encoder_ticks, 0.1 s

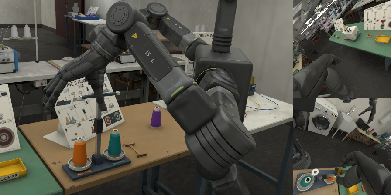R joints 123 29 -123 95 -28 52 116, 421 -46 338, 1 0 -100, -19 98 0, 33, tips 15 22 125, 24 71 125, 6 71 126, -10 41 66, -21 39 59. L joints 115 91 -74 121 84 -100 43, 332 432 453, 0 -1 -100, -96 -29 0, 96, tips 15 12 123, 21 -106 124, 4 -106 125, -13 -107 122, -28 -104 102. Torso joints 378. Base. Camera 93 1070 711, 12 -94 -32, -99 -15 7
3444,2383,648,3126,1727,2645,3367,33,15,22,125,24,71,125,6,71,126,-10,41,66,-21,39,59,3354,3078,1210,3422,3006,915,2541,96,15,12,123,21,-106,124,4,-106,125,-13,-107,122,-28,-104,102,378,0,0,2048

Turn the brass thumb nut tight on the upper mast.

3341,2301,747,2952,1730,2935,3073,33,15,23,125,24,70,125,6,72,126,-10,41,66,-21,39,59,3353,3080,1210,3421,3006,916,2539,96,15,12,123,21,-106,124,4,-106,125,-13,-107,122,-28,-104,102,378,0,0,2048
